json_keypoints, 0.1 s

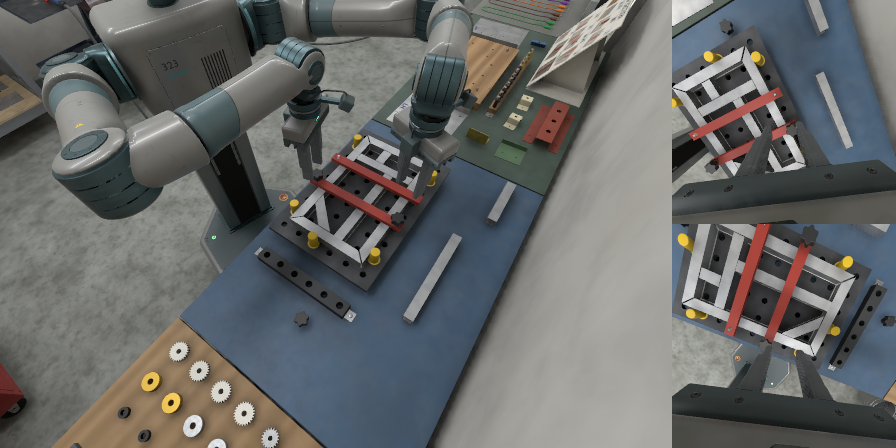R 452 101 181, 0 0 -100, 53 -85 0, 44. L 638 242 190, 0 0 -100, 100 -1 0, 44. Base. Camera 913 -157 755, -44 30 -85, 60 80 -2
{"right": {"points": [451.5, 100.5, 300.9, 434.6, 128.2, 181.0, 468.5, 73.7, 180.8]}, "left": {"points": [638.6, 242.1, 309.6, 670.5, 241.4, 189.6, 606.3, 242.0, 189.7]}, "base": [0.0, 0.0, 0.000]}

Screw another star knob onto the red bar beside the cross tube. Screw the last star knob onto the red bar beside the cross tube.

{"right": {"points": [505.3, 54.2, 302.9, 484.5, 79.2, 183.0, 525.7, 29.9, 182.8]}, "left": {"points": [613.5, 298.1, 318.3, 644.1, 304.8, 198.1, 581.2, 292.0, 198.5]}}
